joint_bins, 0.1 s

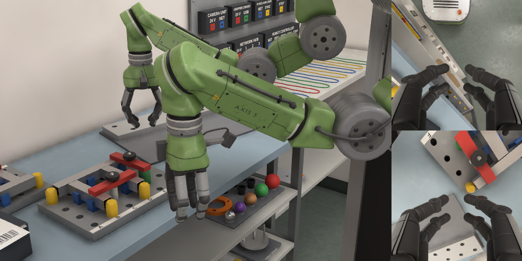R joints 24 -23 70 71 107 163 87, 420 -347 143, 1 1 -100, 100 -8 1, 24, tips 18 -20 147, 18 20 147, -18 20 146, -18 -19 147. L joints -14 -31 78 69 113 156 37, 422 112 142, 0 0 -100, -1 100 0, 24, tips 18 20 146, 18 -20 146, -18 -20 146, -18 20 146. Torso joints 789. Base. Camera 603 868 606, -24 -90 -38, -96 26 -2

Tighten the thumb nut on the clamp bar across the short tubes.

139 127 130 127 130 126 119 48 128 128 128 128 128 128 128 128 128 128 128 128 128 128 128 128 128 128 128 49 128 128 128 128 128 128 128 128 128 128 128 128 128 128 128 128
